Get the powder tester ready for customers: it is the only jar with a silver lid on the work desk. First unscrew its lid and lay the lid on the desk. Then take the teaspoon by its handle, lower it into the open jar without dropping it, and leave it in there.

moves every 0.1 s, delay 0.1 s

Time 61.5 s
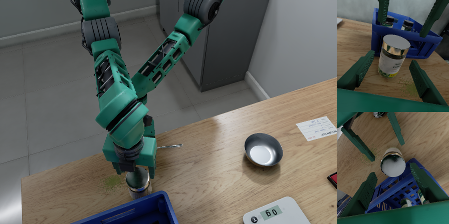C552 R477662323499600500598500480075e449618411 L477676327510524403401500489080e525621454

R501520500500518499500 L504515472
R500519500500517499500 L503511480
R500516500500514500500 L501506490
R500512500500510500500
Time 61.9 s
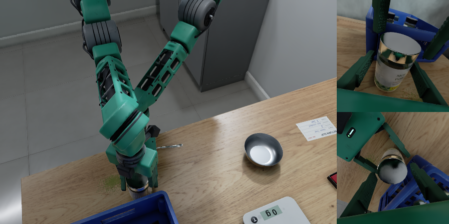C552 R477670323500600500591500458075e449622412 L478680318510524403401500490080e521620446

R501505500500505500500
hold
hold
R499501501
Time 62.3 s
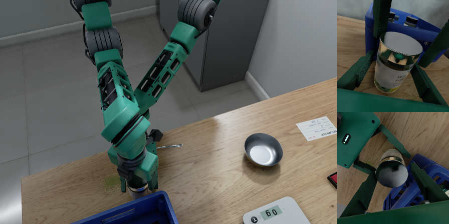C552 R477671323500600500589500454075e449626411 L478680318510524403401500490080e521620446

hold
hold
R500500500500500500476 L500500500500500500471
hold
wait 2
